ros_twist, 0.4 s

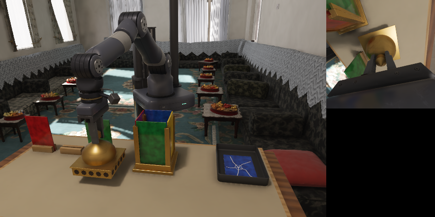R 523 -425 152, 0 0 -100, 81 -58 0, 27. Base. Camera 1194 -503 474, -86 39 -34, 42 91 -3

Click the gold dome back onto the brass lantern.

twist: {linear: {x: 0.000, y: 0.000, z: 0.042}, angular: {x: 0.00, y: 0.00, z: 0.00}}
gripper: {position: 0.000}
cmd_vel: {linear: {x: 0.000, y: 0.000}, angular: {z: 0.000}}
